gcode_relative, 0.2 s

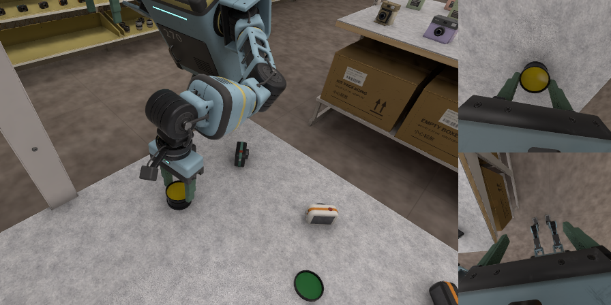R 431 32 282, 0 0 -100, 0 -100 0, 110. L 601 480 46, 0 0 -100, 1 -100 0, 58. Camera 865 795 551, -59 -41 -69, -62 78 6

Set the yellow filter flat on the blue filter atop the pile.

T2 G91 G1 X-1.0 Y-1.5 Z-3.1 A0.0 B0.0 C-0.5 S50.5
